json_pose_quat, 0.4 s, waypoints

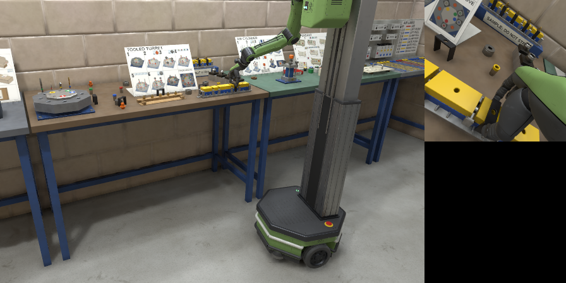R 307 -468 918, 4 3 -100, 24 -97 -2, 27, tips 16 17 124, 17 73 125, 6 45 62, -10 43 56. Base. Camera 1030 1537 1472, -26 -87 -41, -96 27 3
{"arm": {"position": [0.307, -0.468, 0.918], "rotation": [0.015, -0.992, -0.122, -0.022], "gripper": 0.027, "thumb": [0.016, 0.017, 0.124], "index": [0.017, 0.073, 0.125], "middle": [0.006, 0.045, 0.062], "ring": [-0.010, 0.043, 0.056]}, "base": [0.000, 0.000, 0.000]}

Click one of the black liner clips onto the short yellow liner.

{"arm": {"position": [0.308, -0.469, 0.919], "gripper": 0.012, "thumb": [0.018, 0.050, 0.115], "index": [0.019, 0.043, 0.115]}}
